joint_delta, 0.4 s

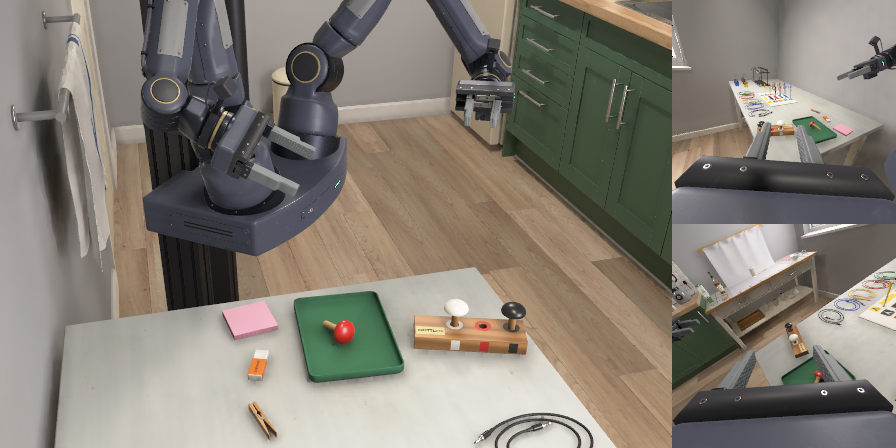R joints 67 -20 -7 130 64 70 70, 302 -385 285, 88 24 -42, 15 -96 -23, 82. L joints 2 34 1 105 77 64 41, 491 7 255, 16 -98 -13, -99 -15 -4, 36. Torso joints 490. Camera 764 -1320 773, -34 80 -49, 92 39 0

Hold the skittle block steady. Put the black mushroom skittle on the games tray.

R462605652404351336640500 L455646534423590401426500
